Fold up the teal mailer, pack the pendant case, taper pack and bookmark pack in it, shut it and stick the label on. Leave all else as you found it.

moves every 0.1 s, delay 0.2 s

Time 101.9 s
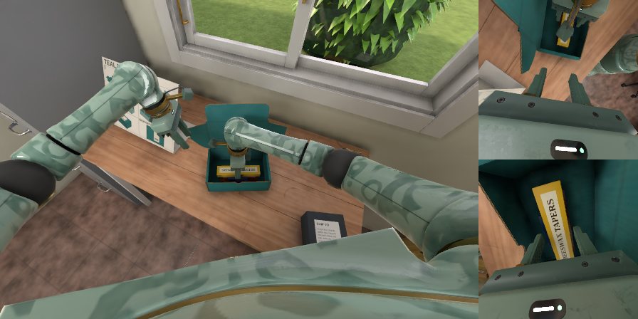C556 R504650340500600500498500600058e564586301 L463610344531595498501497400044e410569282 E490556

R537471497499501506500 L493505532
R543478497499501512500 L508518527
R546483499499500515500 L511515515
R545484502499500516500 L505505505
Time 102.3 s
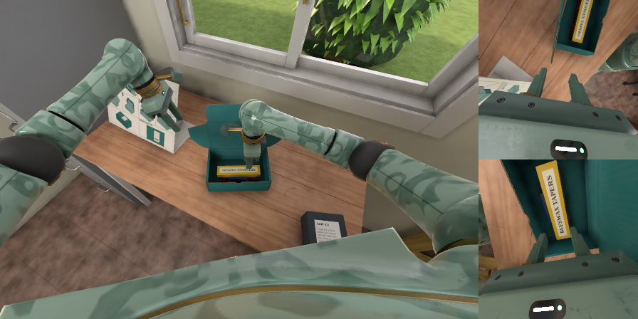C556 R517635339494600500499500600045e579582303 L457609358532595497501496400044e417562289 E490556

R544485506498500516500e547494476
R543486511498500515500
R541486518499500515500
R539485523499500516500
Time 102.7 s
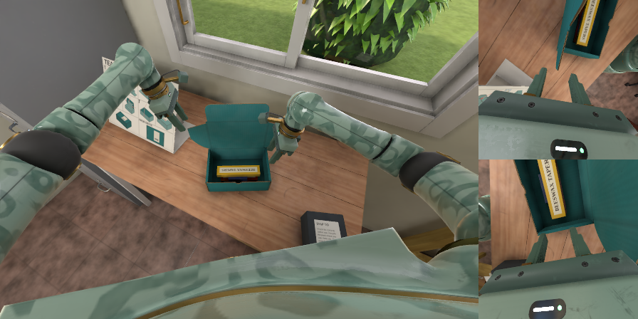C556 R535629341471596498499501600045e603580294 L459611360531595498501497400044e424561292 E490556

R534483528499500516500
R527480533499501515500
R513477539500501515500
R502476539500500514500
